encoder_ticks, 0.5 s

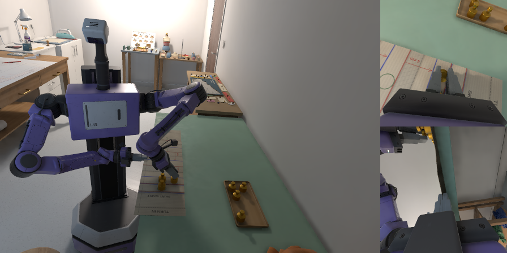R joints 61 20 61 125 137 -54 -148, 242 173 8, 31 95 0, 0 0 -100, 0. L joints 125 36 47 117 50 114 114, 452 265 50, 11 60 -79, 99 -17 1, 17. Torso joints 612. Base. Camera 1222 -43 715, -81 37 -45, 37 92 11
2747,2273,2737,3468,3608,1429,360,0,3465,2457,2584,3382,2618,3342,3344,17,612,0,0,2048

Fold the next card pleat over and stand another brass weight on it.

2822,2333,2779,3500,3632,1501,372,0,3459,2458,2583,3379,2619,3337,3341,0,612,0,0,2048
